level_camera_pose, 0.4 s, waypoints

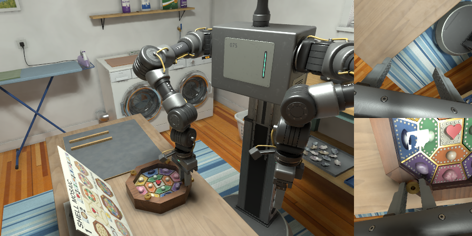R -1 690 800, -1 100 0, -55 0 84, 24. L 271 549 565, -3 100 1, 42 0 91, 80. Base. Camera 763, -2 46 89, 100 5 0
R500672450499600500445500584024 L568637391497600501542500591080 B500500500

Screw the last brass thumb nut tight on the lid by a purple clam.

R500672450500600499492501600000
